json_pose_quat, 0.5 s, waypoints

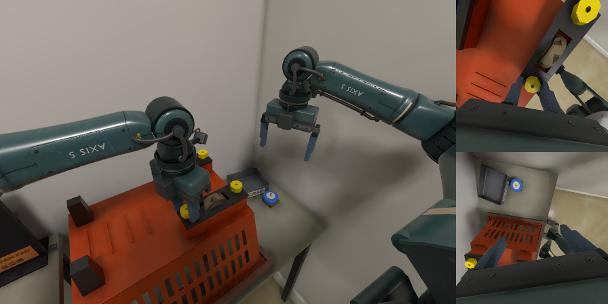R 431 -379 365, 0 0 -100, -87 -49 0, 110. L 398 -93 315, 0 -1 -100, -90 -44 0, 37. Base. Camera 107 -41 659, 73 -38 -57, -46 -89 0
{"right": {"position": [0.431, -0.379, 0.365], "rotation": [0.001, -0.864, 0.503, 0.002], "gripper": 0.110}, "left": {"position": [0.398, -0.093, 0.315], "rotation": [0.002, 0.848, -0.530, 0.002], "gripper": 0.037}, "base": [0.000, 0.000, 0.000]}

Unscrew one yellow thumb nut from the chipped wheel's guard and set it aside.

{"left": {"position": [0.399, -0.094, 0.316], "rotation": [0.001, 0.843, -0.538, 0.002], "gripper": 0.024}}
